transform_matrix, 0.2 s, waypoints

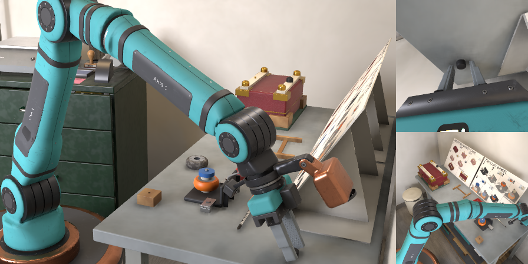R 937 65 819, 43 15 -89, -32 95 0, 36. Camera 1404 -650 1329, -67 67 -33, 70 71 1
matrix: -0.842 -0.325 0.430 0.937 -0.287 0.946 0.151 0.065 -0.456 0.003 -0.890 0.819; gripper: 0.036

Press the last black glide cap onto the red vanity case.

matrix: -0.840 -0.333 0.429 0.937 -0.295 0.943 0.155 0.065 -0.456 0.003 -0.890 0.817; gripper: 0.000
